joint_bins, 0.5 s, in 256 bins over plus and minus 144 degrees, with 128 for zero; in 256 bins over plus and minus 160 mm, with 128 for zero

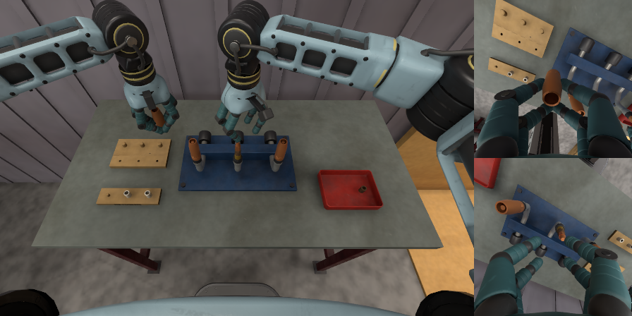R joints 90 16 -87 86 -90 93 130, 473 -10 228, -1 -1 -100, -50 87 0, 32, tips 19 -24 131, 19 24 131, -19 24 131, -19 -24 131. L joints 92 45 -91 98 -88 90 -14, 490 185 222, -1 -1 -100, 39 -92 1, 16, tips 19 15 130, 19 -17 130, -19 -5 128, -19 5 128. Torso joints 796. Base. Head 0 57. Camera 125 2 633, 55 0 -84, 0 -100 0

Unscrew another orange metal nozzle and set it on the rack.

128 127 128 127 128 127 128 72 128 128 128 128 128 128 128 128 128 128 128 128 120 126 126 114 124 119 117 2 128 128 128 128 128 128 128 128 128 128 128 128 128 128 128 128 128 128
